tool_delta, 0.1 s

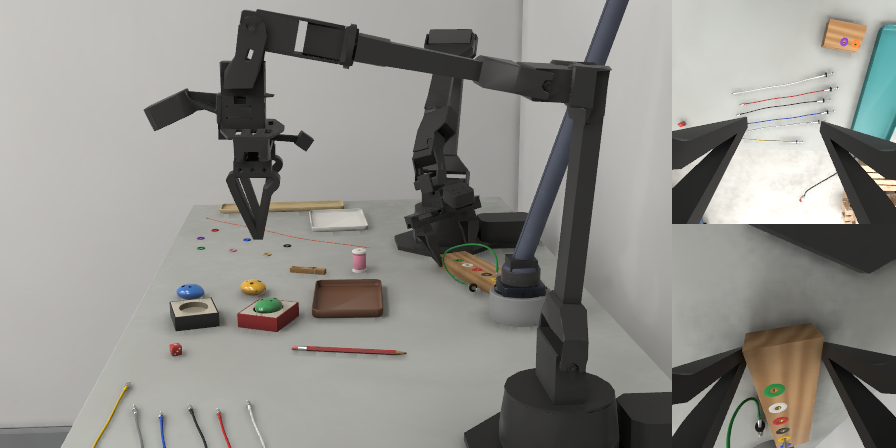R 220 504 1750, 25 96 -16, 91 -18 36, 62. L -91 237 977, -3 100 -1, 3 -1 -100, 66. Camera 527, -1 24 97, 100 2 0

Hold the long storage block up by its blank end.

R503490496501500503496 L501500499500501500500
